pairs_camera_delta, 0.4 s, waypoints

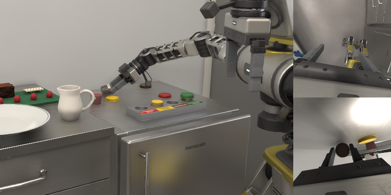R -145 -36 1917, -76 64 -10, 34 26 -90, 45. L 186 -39 916, -3 96 27, -19 -27 94, 110. Base. Camera 516, 3 -96 -27

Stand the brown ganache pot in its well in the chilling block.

R: position x=+2 y=-23 z=-9 rotation rx=+2.6 ry=-1.2 rz=-2.7 grip=-3 | base forward=+0 left=+0 turn_left=+0.0
